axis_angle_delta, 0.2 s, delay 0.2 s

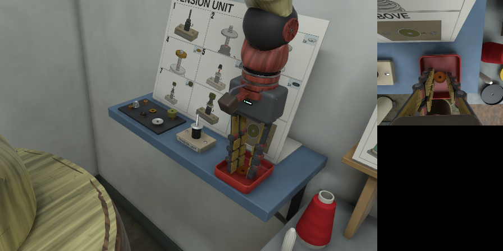R 467 -146 26, 1 0 -100, -21 -98 -1, 26. Base. Camera -24 -294 409, 74 43 -51, 52 -85 5

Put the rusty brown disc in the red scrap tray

gripper: 4.1
base: 0.0 0.0 0.0
